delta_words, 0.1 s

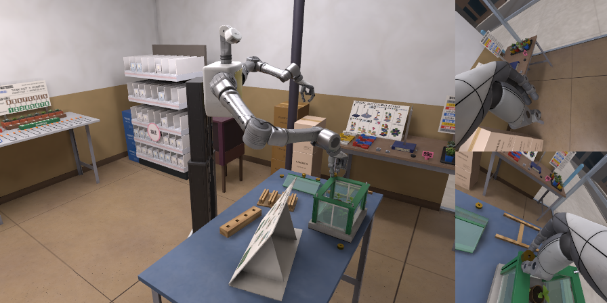R 514 668 1357, -2 100 0, 79 2 61, 8, tips 16 34 134, 16 68 135, 7 48 72, -11 45 63. L 542 466 2111, 0 100 0, -100 0 2, 18, tips 16 -34 134, 26 -68 135, 7 -68 135, -11 -44 71. Base. Camera 851, -1 37 93, 100 2 0

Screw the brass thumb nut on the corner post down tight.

R away 1 cw 21 tipright 1 close 8t502520494i503482494m500500497r500500498 L right 0 tipaway 0 open 1t500500500m500500500r500500500 B500500500
